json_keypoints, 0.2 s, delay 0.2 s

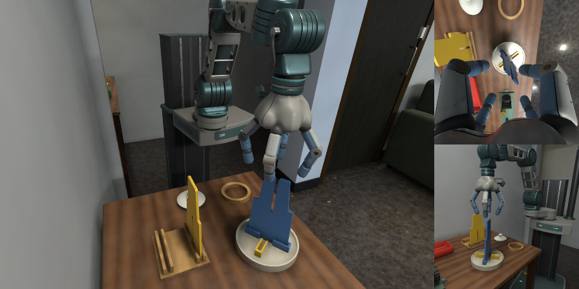R 600 -175 258, 1 0 -100, 85 52 0, 97, tips 0 -58 157, 47 0 157, 0 57 157, -47 0 157. Base. Camera 896 -535 535, -73 50 -46, 56 83 3
{"arm": {"points": [599.3, -175.3, 378.1, 550.0, -205.6, 257.9, 649.8, -145.0, 258.4], "thumb": [0.0, -58.3, 157.5], "index": [46.5, 0.0, 156.8], "middle": [0.0, 57.5, 157.3], "ring": [-46.9, 0.0, 157.1]}, "base": [0.0, 0.0, 0.000]}

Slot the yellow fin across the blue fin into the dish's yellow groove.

{"arm": {"points": [568.8, -226.7, 390.3, 533.0, -269.7, 270.3, 605.3, -184.1, 270.3], "thumb": [0.0, -55.7, 157.1], "index": [55.5, 0.0, 156.8], "middle": [0.0, 55.1, 157.3], "ring": [-54.9, 0.0, 157.1]}, "base": [0.2, 0.0, 0.000]}
